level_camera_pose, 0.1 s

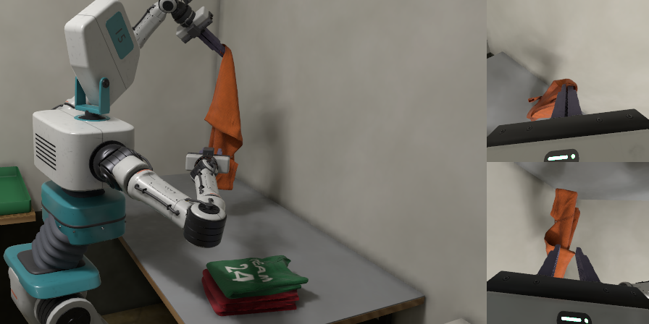R -72 415 1596, 2 2 100, -100 0 2, 40. L -64 100 1790, 70 59 40, 71 -60 -36, 3. Base. Camera 725, 2 27 96, 100 -8 0
R482604649502502600400500502040 L484525697570559540571440464003 B500500500

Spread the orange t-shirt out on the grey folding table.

L484525698570559540571435472000
